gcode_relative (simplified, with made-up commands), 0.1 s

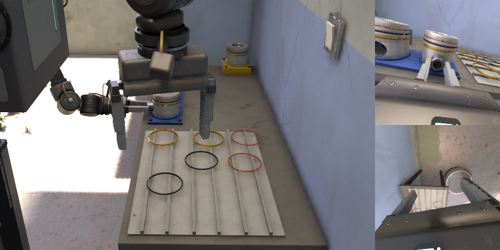R 414 -402 409, 0 0 -100, -97 -26 0, 110. L 306 467 33, 100 0 0, 0 -100 0, 33. Base. Camera 440 -914 700, 1 88 -47, 100 -1 2

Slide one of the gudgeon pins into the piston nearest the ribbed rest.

T1 G91 G1 X-0.4 Y-0.6 Z0.1
T2 G91 G1 X4.5 Y-0.6 Z0.0 A0.0 B0.0 C0.0 S18.0
